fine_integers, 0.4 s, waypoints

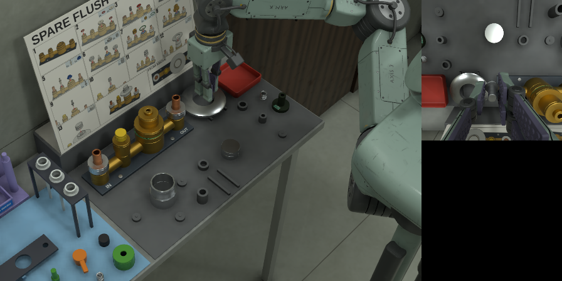R 658 34 153, -1 -1 -100, -3 100 -1, 18. Camera -95 815 1246, 45 -47 -76, -70 -72 4
65839,3449,15286,393,-31345,98,1758

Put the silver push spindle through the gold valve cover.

70477,12857,17572,377,-31403,50,1485
